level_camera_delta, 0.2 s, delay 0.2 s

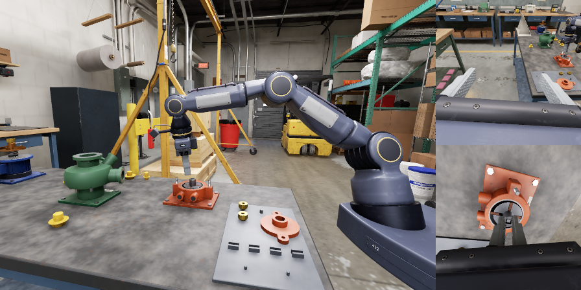R -100 207 678, 12 99 11, -14 -9 99, 10. L 409 -56 60, -95 24 21, 23 7 97, 110. Base. Camera 1145, 0 17 99, 100 -2 0

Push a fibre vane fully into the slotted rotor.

R507499485520430470500 L500500500500500500500 B500500500
